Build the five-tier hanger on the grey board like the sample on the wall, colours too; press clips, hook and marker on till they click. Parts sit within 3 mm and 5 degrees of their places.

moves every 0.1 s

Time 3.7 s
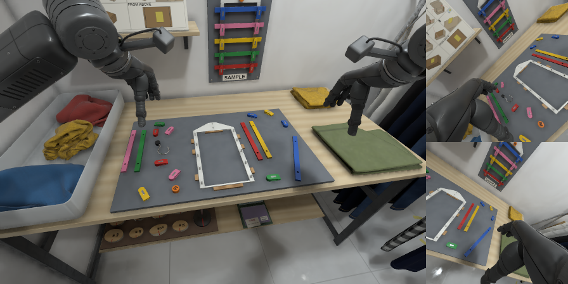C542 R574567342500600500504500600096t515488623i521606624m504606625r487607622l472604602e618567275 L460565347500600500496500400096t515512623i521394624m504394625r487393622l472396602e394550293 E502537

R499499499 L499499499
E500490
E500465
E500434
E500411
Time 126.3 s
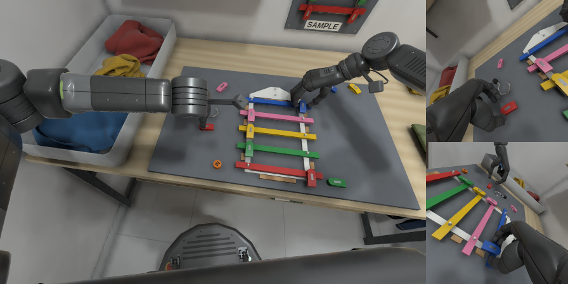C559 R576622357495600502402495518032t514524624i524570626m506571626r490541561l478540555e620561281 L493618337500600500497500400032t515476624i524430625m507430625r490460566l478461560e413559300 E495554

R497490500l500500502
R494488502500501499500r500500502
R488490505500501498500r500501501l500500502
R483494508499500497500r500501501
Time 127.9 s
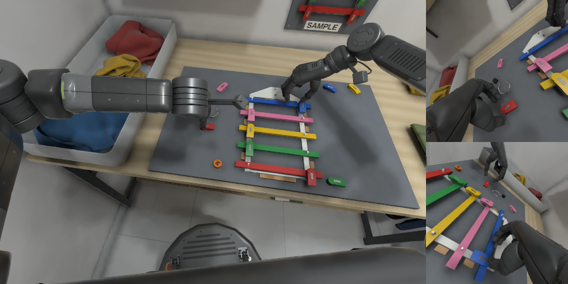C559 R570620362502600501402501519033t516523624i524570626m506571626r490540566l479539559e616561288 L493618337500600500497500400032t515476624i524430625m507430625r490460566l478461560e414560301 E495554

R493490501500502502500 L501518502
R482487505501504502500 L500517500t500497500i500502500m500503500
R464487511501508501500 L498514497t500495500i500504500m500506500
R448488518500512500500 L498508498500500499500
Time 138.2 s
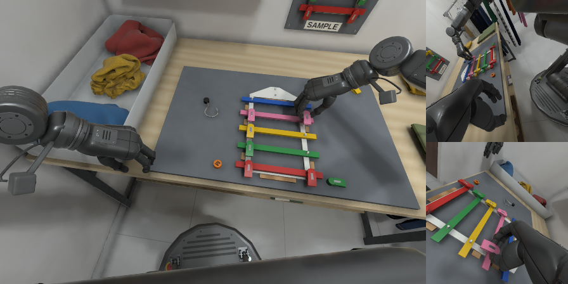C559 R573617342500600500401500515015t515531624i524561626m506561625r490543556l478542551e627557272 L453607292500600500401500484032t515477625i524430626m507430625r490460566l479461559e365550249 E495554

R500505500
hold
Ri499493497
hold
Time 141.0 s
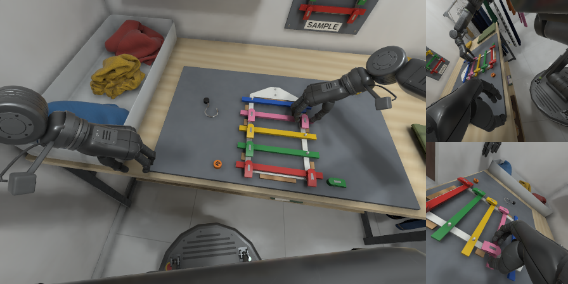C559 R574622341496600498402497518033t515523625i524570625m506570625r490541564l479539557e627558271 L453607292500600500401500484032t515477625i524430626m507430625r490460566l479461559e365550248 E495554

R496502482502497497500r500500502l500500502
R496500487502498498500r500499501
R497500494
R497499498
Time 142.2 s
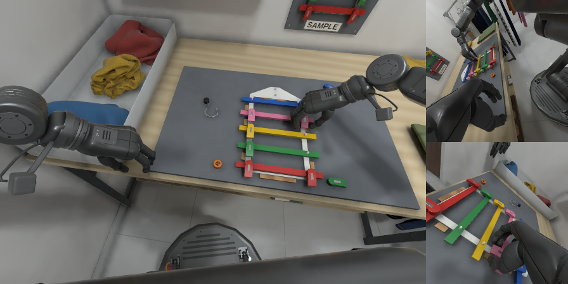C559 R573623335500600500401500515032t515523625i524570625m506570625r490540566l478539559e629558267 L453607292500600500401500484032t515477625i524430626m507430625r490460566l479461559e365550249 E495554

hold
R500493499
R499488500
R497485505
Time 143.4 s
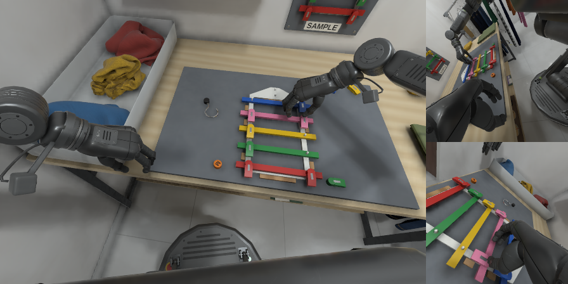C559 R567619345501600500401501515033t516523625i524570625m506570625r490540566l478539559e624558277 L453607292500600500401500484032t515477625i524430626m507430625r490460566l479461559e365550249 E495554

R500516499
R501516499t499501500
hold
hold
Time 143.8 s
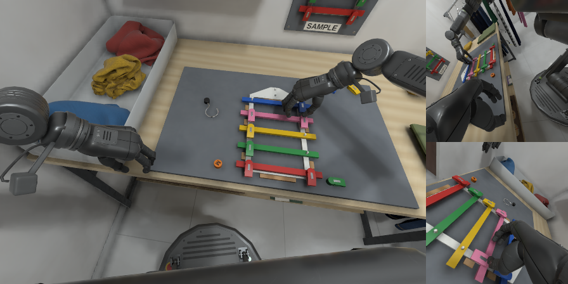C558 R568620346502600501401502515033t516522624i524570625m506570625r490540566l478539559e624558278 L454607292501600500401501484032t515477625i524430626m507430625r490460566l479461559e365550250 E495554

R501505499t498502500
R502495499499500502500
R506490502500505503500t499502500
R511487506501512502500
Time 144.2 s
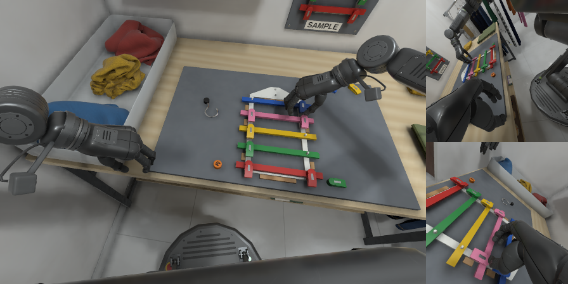C559 R569618345501600500402501519031t514524624i524570625m506570625r490540566l478539559e624557275 L453607292500600500401500484032t515477625i524430626m507430625r490460566l479461559e365550248 E495554

R521488511501524501500t501500500
R530490517500535500500
R539494522500544500500t501499500
R542497525500548500500
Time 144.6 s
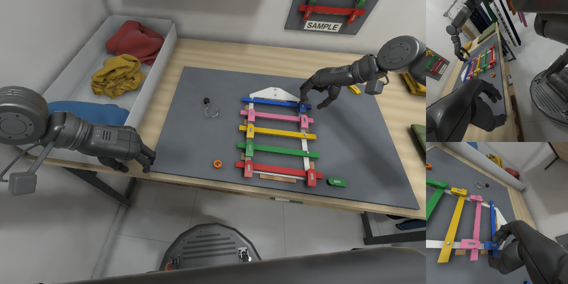C559 R582615353501600499424501565032t515524624i524570625m506570625r490540566l478539559e628556269 L453607292500600500401500484032t515477625i524430626m507430625r490460566l479461559e365550249 E495554

R544498526501549500500e506492488
R543499526501550500500
R543499526501550499500
R543499526500550499500
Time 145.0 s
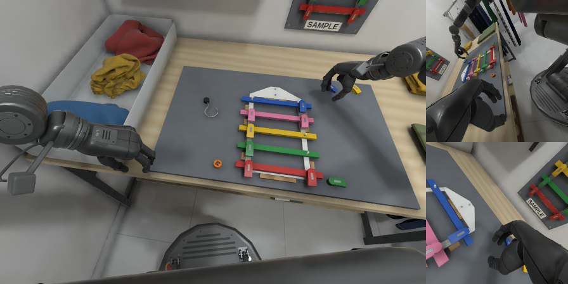C559 R599614363500600499483501599032t515523624i524570625m506570625r490540566l478539559e629553266 L453607292500600500401500484032t515477625i524430626m507430625r490460566l479461559e365550249 E495554

R544498528500550499500
R544498528501550499500
R543499527501550498500
R543499526500550498500e477499538
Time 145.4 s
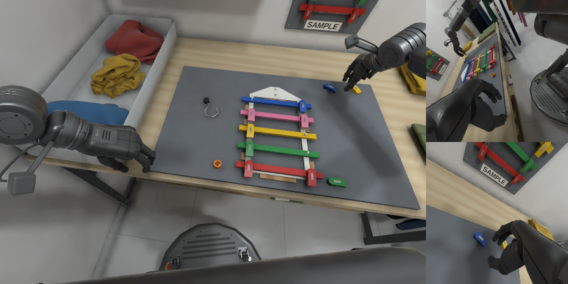C559 R617614374499600500550501587032t515523624i524570625m506570625r490540566l478539559e625554275 L453607292500600500401500484032t515477625i524430626m507430625r490460566l479461559e365550248 E495554

R541499525500548498500
R536498522500542498500
R526504515500532499500
R516508509500521499500
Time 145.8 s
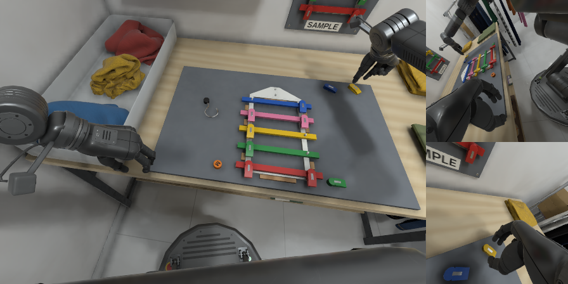C559 R631616382499600500587501549032t515523624i524570625m506570625r490540566l478539559e614555290 L453607292500600500401500484032t515477625i524430626m507430625r490460566l479461559e365550248 E495554

R508508504500510499500
R502504501
hold
R499500499
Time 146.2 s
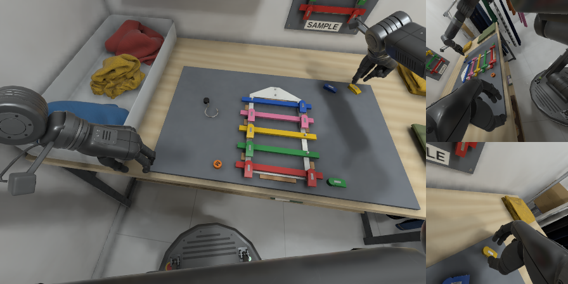C559 R632618383500600500589500545032t515523624i524570625m506570625r490540566l478539559e611556293 L453607292500600500401500484032t515477625i524430626m507430625r490460566l479461559e365550248 E495554

hold
hold
hold
R499504499
R498510499
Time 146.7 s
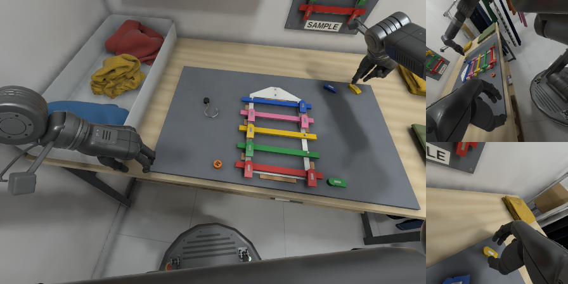C559 R632619383500600500589500545032t515523624i524570625m506570625r490540566l478539559e611557293 L453607292500600500401500484032t515477625i524430626m507430625r490460566l479461559e365550248 E495554

R498516499
R499517499t500502500i499497500m500497500
R500514499t500505500i499495500m500495500
R500508499m500495500
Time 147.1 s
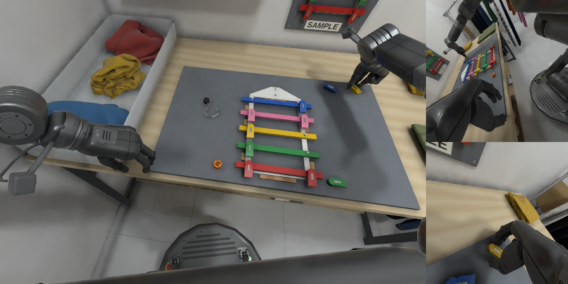C559 R632626383500600500589500545028t515525624i524568625m506568626r490540566l478539559e609560294 L453607292500600500401500484032t515477625i524430626m507430625r490460566l479461559e365550248 E495554

Rt500504500i500495500m500495500
R499500499t500504500i500495500m500495500
Rt500504500i500495500m500495500
Rt500504500i500495500m500494500
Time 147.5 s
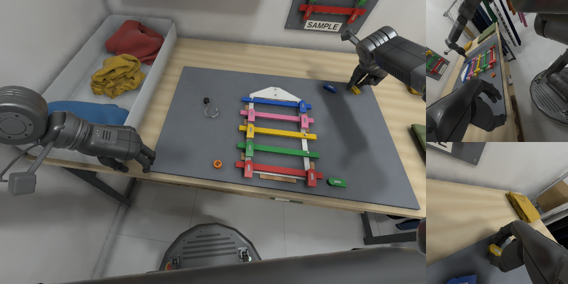C559 R632626383500600500589500545019t515529625i523562626m506562626r490540566l478539559e609560294 L453607292500600500401500484032t515477625i524430626m507430625r490460566l479461559e365550248 E495554

Rt500502499i500499499m500498499
R500499499t501509497i499496498m500495497r500501499l501500499
R500495499t501516495i499494497m500493496r500500497l501500497
R499488498t502518495i499493498m500493497
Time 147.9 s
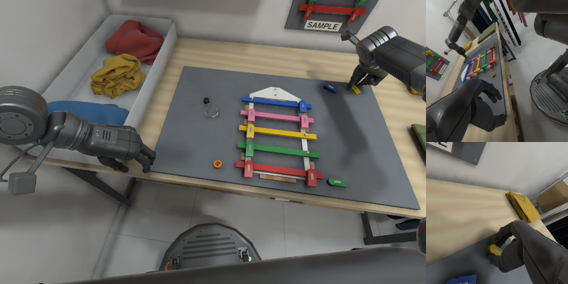C559 R632626383500600500589500545016t515530624i523561625m506561625r490540565l479539558e609560294 L453607292500600500401500484032t515477625i524430626m507430625r490460566l479461559e365550248 E495554

R493479497500501500500t501517495i499493498r500500497e504487497
R485473494500502500500t501511497i499495499m500495498r500500497l501500498
R470474490500503500500l501501498
R456479486500504500500r500500497l500501498
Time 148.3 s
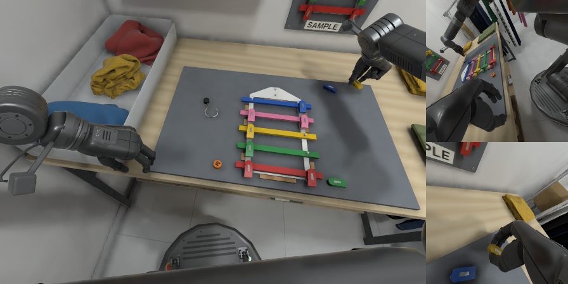C559 R626618381500600500590500543016t516530624i523561625m507562625r491540561l479539555e612555292 L453607292500600500401500484032t515477625i524430626m507430625r490460566l479461559e365550248 E495554

R446486483500506500500m499494497r500500497l500500498
R441491481500506500500t501513496i499493498m499493497l500500498e496494504
R438494481500506500500t501515496m499492497r500501498l500501498e491495509
R438495480500506500500t501516495i499492497e487497513
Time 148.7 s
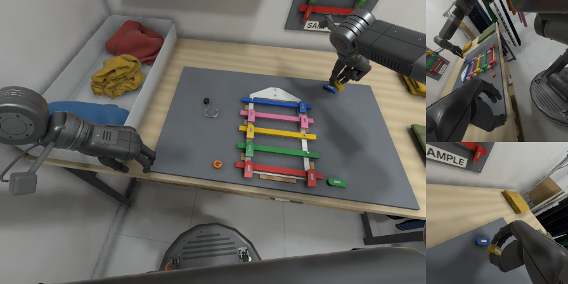C559 R603614374500600501593499535016t516530624i523561625m506561625r491540558l479540553e611553293 L453607292500600500401500484032t515477625i524430626m507430625r490460566l479461559e365550249 E495554

R442496481499506500500r499501498l500501499e484499515
R448495483499506501500r499501499l500501499
R462496488499504501500
R476498492500502500500
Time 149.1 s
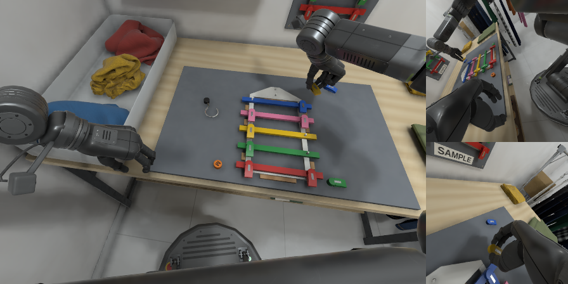C559 R584612368500600500596500529016t515530624i523561625m506561625r490541557l478541551e605553298 L453607292500600500401500484032t515477625i524430626m507430625r490460566l479461559e365550248 E495554

R489498495500501500500t501513496i499494498m500493497r500501499
Rt500510497i499495499m500494498
R500499499r500501499
Rr500501499
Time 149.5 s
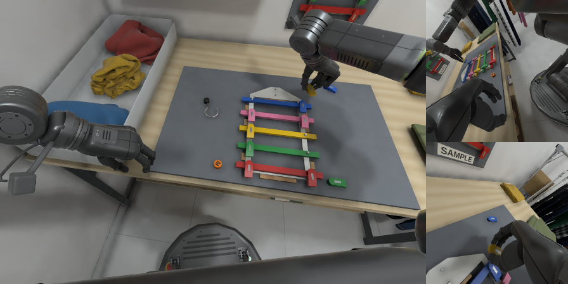C559 R580612367500600500596500527016t515530624i523561625m506561625r490542556l478542551e604553299 L453607292500600500401500484032t515477625i524430626m507430625r490460566l479461559e365550248 E495554

Rt501511497
hold
hold
R501499499
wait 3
B498498495
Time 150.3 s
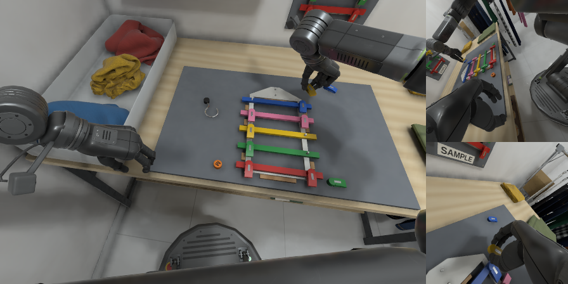C559 R580612367500600500596500527016t515530624i523561625m506561626r490543556l478542551e604553299 L453607292500600500401500484032t515477625i524430626m507430625r490460566l479461559e365550248 E495554

B494492482
B488484463
R504499497 B483477448
B480474441
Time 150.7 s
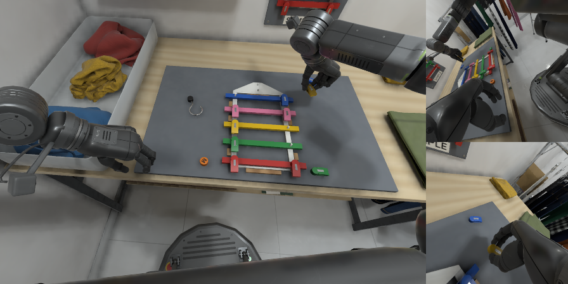C559 R581612366501600500596499527016t515530624i523561625m506561625r490543556l478542551e610553294 L454607291501600499401501484032t515477625i524430626m507430625r490460566l479461559e369550250 E495554

R503499498 B480475444
B484479454
L496500500500500500500 B490487471
B496495488
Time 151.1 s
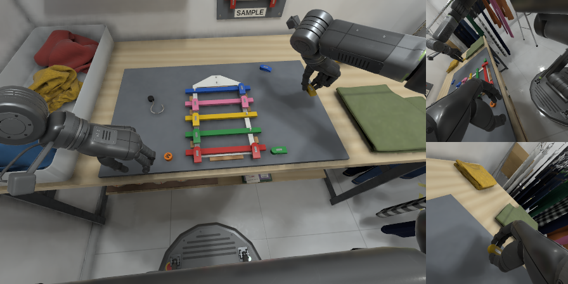C559 R579612367500600500596500527016t515530624i523561625m506561626r490543556l478542551e603553300 L453607292500600500401500484032t515477625i524430626m507430625r490460566l479461559e363550249 E495554

L496501501
hold
hold
hold
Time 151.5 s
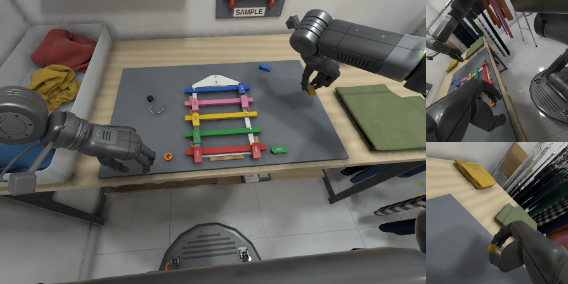C559 R580612367500600500596500528016t515530624i523561625m506561626r490543556l478542551e605553298 L454607292500600500401500484032t515477625i524430626m507430625r490460566l479461559e366550248 E495554

hold
hold
hold
hold
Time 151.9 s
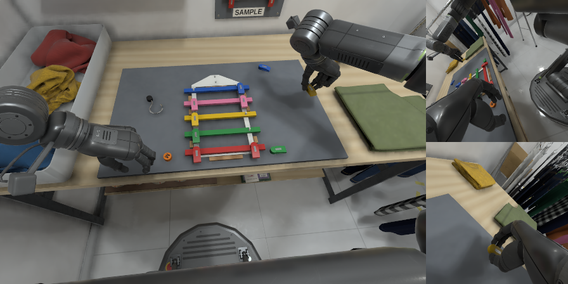C559 R580612367500600500596500527016t515530624i523561625m506561626r490543556l478542551e604553299 L453607292500600500401500484032t515477625i524430626m507430625r490460566l479461559e365550249 E495554

R493499497500501500500
R485500494500502500500
R470501490500503500500
R457502486500504500500
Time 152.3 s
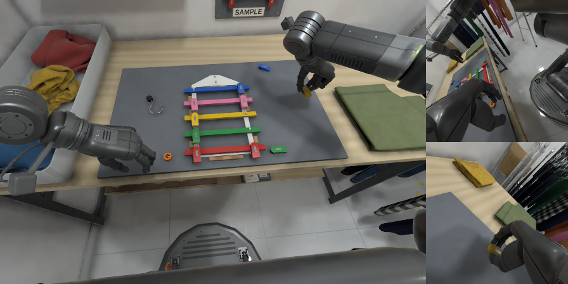C559 R574612365500600500597500525016t515530624i523561625m506561626r490543556l478542551e602554301 L453607292500600500401500484032t515477625i524430626m507430625r490460566l479461559e365550248 E495554

R445503483500505500500e470496519
R440503481500506500500e461482522
R439502481500506500500t501512497m500494497e456474521
R439503480500506500500t501513496i500494498m500493497e450471519
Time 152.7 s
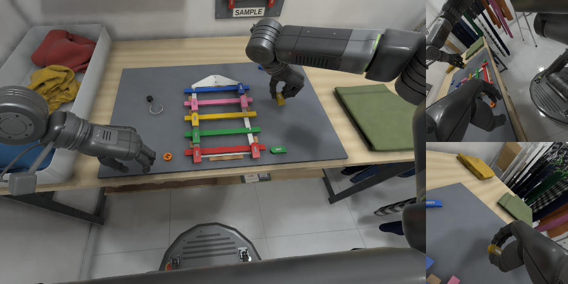C559 R551614358500600500598500518016t515530624i523561625m506561625r490543556l478542551e587549309 L453607292500600500401500484032t515477625i524430626m507430625r490460566l479461559e365550248 E495554

R444503481500506500500t501515496i499493498m499492497e450480516
R450502483500506500500t502516495m499492496e454488512
R463504488500505501500t501513496i499494498m499493497e465492507
R477506492t501510497i500495498m500494497
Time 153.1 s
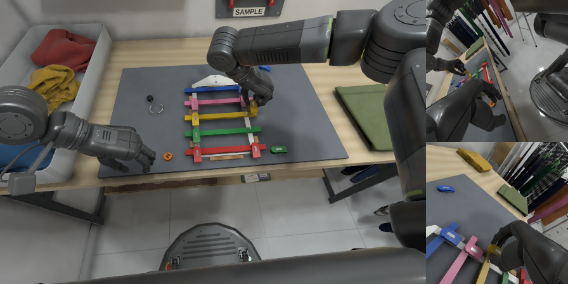C559 R531616352501600500600499510016t515530624i523561625m506561625r490543556l478542551e570542314 L454607292500600500401500484032t515477625i524430626m507430625r490460566l479461559e366550248 E495554

R490508496m500495498
R498508498t501511497
Ri499496499
R501501499
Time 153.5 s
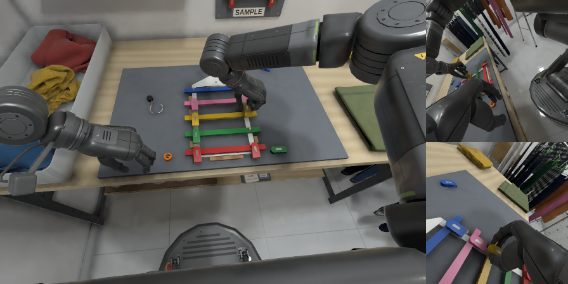C559 R528619351500600500600500509016t515530624i524560625m506561625r490543556l478542551e567544314 L454607292500600500401500484032t515477625i524430626m507430625r490460566l479461559e365550248 E495554

hold
hold
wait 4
R502499500
hold
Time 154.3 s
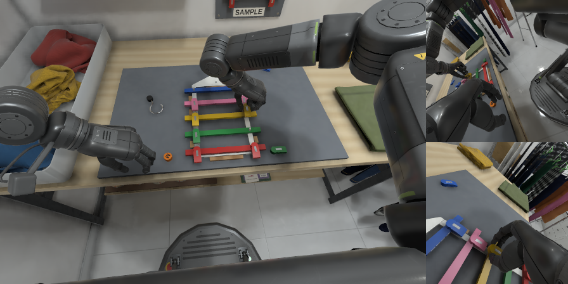C559 R528619351500600500600500509016t515530624i524561625m506561625r490543556l478542551e567544314 L454607292500600500401500484032t515477625i524430626m507430625r490460566l479461559e365550248 E495554

hold
hold
R502500496500501500500
R502501492500501499500
R503501490
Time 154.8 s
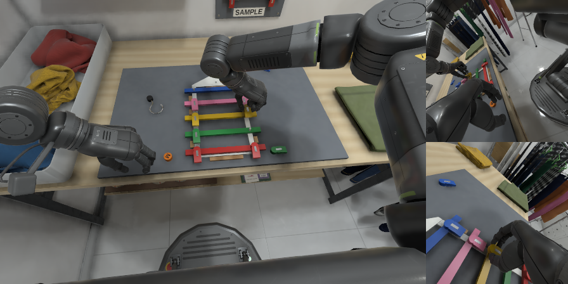C559 R528619350500600500600500508016t515530624i524561625m506561625r490543556l478542551e567544314 L454607292500600500401500484032t515477625i524430626m507430625r490460566l479461559e365550248 E495554

R502500491500500499500
R502500494
hold
R501503499
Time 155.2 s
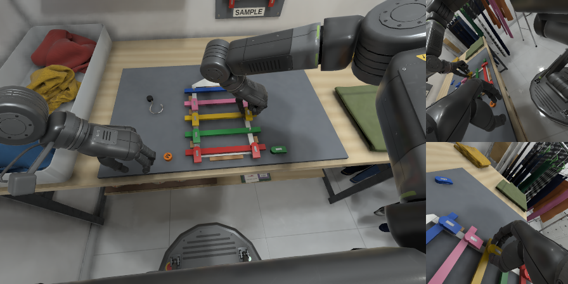C559 R529620347502600500600498508016t515530624i524561625m506561625r490543556l478542551e568544314 L454607292500600500401500484032t515477625i524430626m507430625r490460566l479461559e365550248 E495554

R501505499
R501505499
R501503499
Rt501512497i499494498m500494498
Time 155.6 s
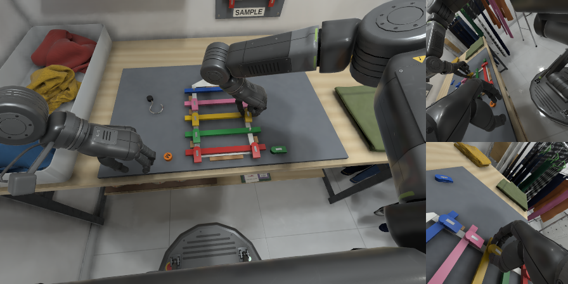C559 R529622347502600500600498508016t515530624i524560625m506561625r490543556l478542551e568545315 L454607292500600500401500484032t515477625i524430626m507430625r490460566l479461559e365550249 E495554

Rt501514496m500493497
Rt501513497i499495498m500494498
Rt501511497i499496499m500495498
hold
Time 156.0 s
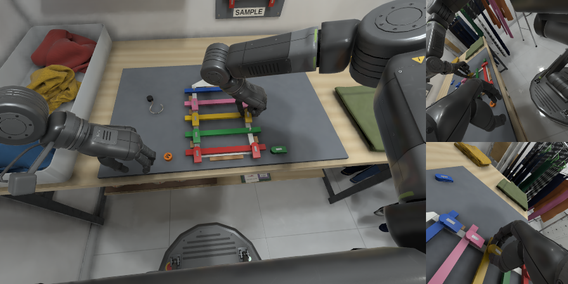C559 R529622347502600500600498508016t515530624i524560625m506561625r490543556l478542551e568545315 L454607292500600500401500484032t515477625i524430626m507430625r490460566l479461559e365550248 E495554

Rt500506499i500498500m500498499
Rt500501500i500499500m499500500
Rt500499500i500501500m500501500
Rt500499500i500502500m500502500
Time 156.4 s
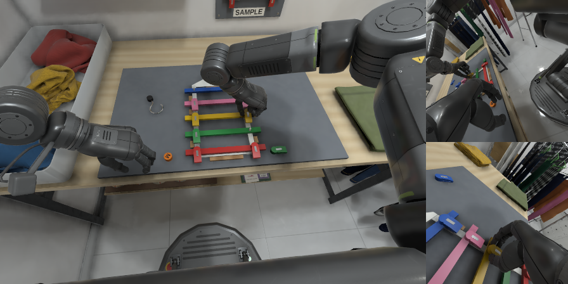C559 R529622347502600500600498508018t515528624i524560625m506562626r490543556l478542551e568545315 L454607292500600500401500484032t515477625i524430626m507430625r490460566l479461559e365550248 E495554

R501498499t500499500i500503500m500502500
Rt500498500i500503500m500503500
Rt500494500i500507500m500507500r500499504l500498502
Rt500495500i500507500r500499503l501497503
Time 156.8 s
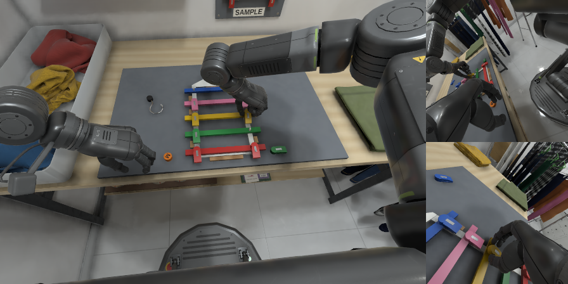C559 R529622347502600500600498508023t515527624i524564625m506565625r490543556l478542551e568545314 L454607292500600500401500484032t515477625i524430626m507430625r490460566l479461559e365550248 E495554

R501500496t500498500r500498507l500499504
R502500490r500499504l500499503
R502500487
R502499488r500500502l500500502
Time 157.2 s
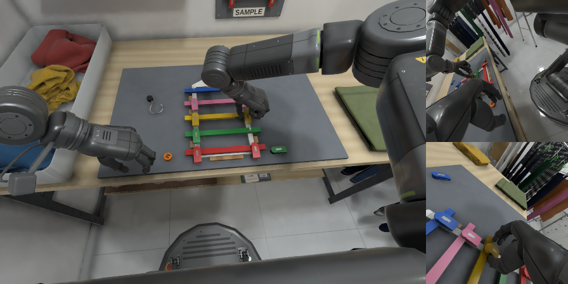C559 R529622344502600500600498508032t515523624i524570625m506570626r490541562l478539556e569545314 L454607292500600500401500484032t515477625i524430626m507430625r490460566l479461559e365550248 E495554

R501499492r500500502l501500502
Rr500500502
Rr500500502l501500502
Rr500500502l500500502
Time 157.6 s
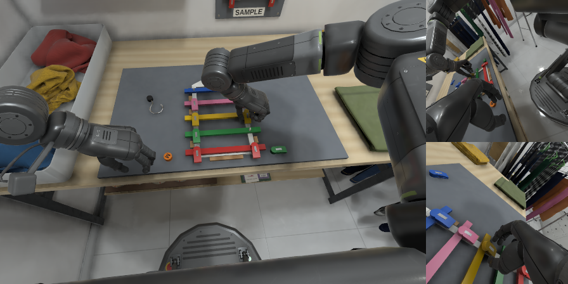C559 R529622343502600500600498508032t515523624i524570625m506570626r490541564l479539558e570545314 L454607292500600500401500484032t515477625i524430626m507430625r490460566l479461559e365550248 E495554

hold
hold
hold
hold
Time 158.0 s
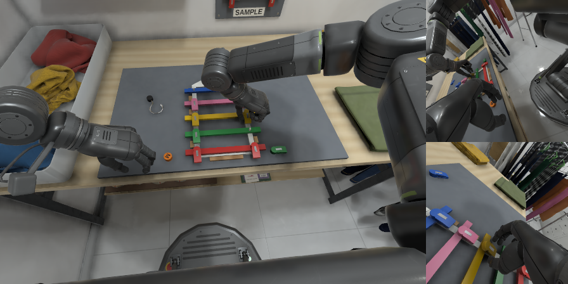C559 R529622342502600500600498508032t515523624i524570625m506570626r490541566l479539559e569545314 L454607292500600500401500484032t515477625i524430626m507430625r490460566l479461559e365550248 E495554

hold
hold
hold
hold
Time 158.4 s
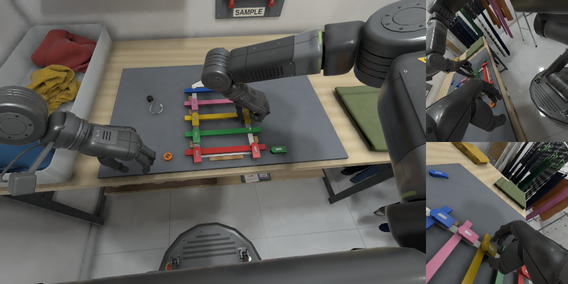C559 R529622342502600500600498508032t515523624i524570625m506570626r490541566l479539559e570545314 L454607292500600500401500484032t515477625i524430626m507430625r490460566l479461559e365550248 E495554

hold
hold
hold
hold
